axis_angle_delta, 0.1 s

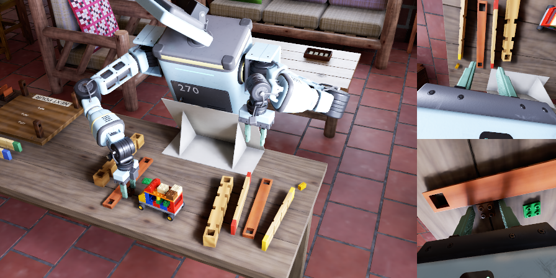R 505 -141 19, 1 -1 -100, -100 1 -1, 51. L 382 337 313, 0 -1 -100, -6 -100 1, 43. Base. Camera 1618 722 1244, -74 -34 -58, -40 92 -2

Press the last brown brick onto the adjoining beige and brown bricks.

right position: 0.0 0.0 0.0; rotation: 0.00 0.00 1.00 0.5; gripper: 1.1
left position: 0.0 0.0 0.0
base: 0.0 0.0 0.0
